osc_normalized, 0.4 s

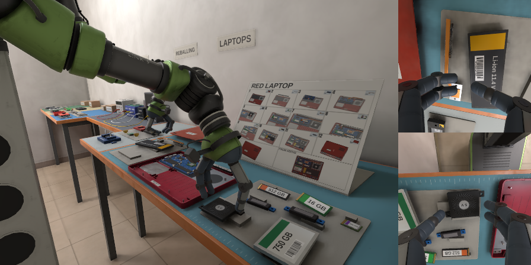R 233 -302 841, 0 0 -100, -5 100 0, 72, tips 0 -45 146, 12 43 147, -12 44 146. L 414 245 852, 11 0 -99, -99 -2 -11, 20, tips 0 19 127, 12 -19 129, -12 -18 129. Base. Camera -71 -600 1089, 62 75 -24, 76 -65 -5

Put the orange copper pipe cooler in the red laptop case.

[0.002, 0.006, -0.002, 0.000, 0.000, 0.000, -0.14, 0.000, 0.000, 0.000, 0.000, 0.000, 0.000, 0.000, 0.000, 0.000, 0.083, 0.229, -0.094, 0.005, 0.108, -0.038, 0.57, 0.000, 0.000, 0.000, 0.000, 0.000, 0.000, 0.000, 0.000, 0.000, 0.000, 0.000, 0.000]
